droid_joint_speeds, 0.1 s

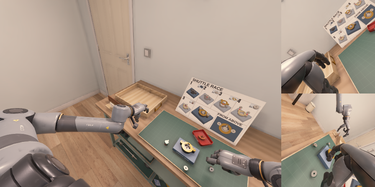R joints 5 47 -16 125 74 -66 -57, 485 -153 892, 30 12 -95, 3 99 14, 18, tips 17 22 108, 26 69 108, 6 44 74, -13 41 66. L joints 9 83 -41 125 3 -36 73, 549 280 925, 34 4 -94, -92 21 -33, 69, tips 16 -4 124, 27 -89 125, 6 -89 125, -13 -40 67. Torso joints 667. Camera 126 44 1439, 71 41 -57, 50 -87 0

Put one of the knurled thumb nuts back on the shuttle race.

[-0.37, -0.12, 0.17, 0.11, 0.04, 0.27, -0.79, 0.87, 0.003, -0.014, -0.002, 0.000, 0.000, 0.000, 0.000, 0.000, 0.000, 0.000, 0.000, 0.000, 0.00, -0.01, 0.00, -0.01, 0.00, 0.00, 0.00, 0.28, 0.000, 0.000, 0.000, 0.000, 0.000, 0.000, 0.000, 0.000, 0.000, 0.000, 0.000, 0.000, 0.002]
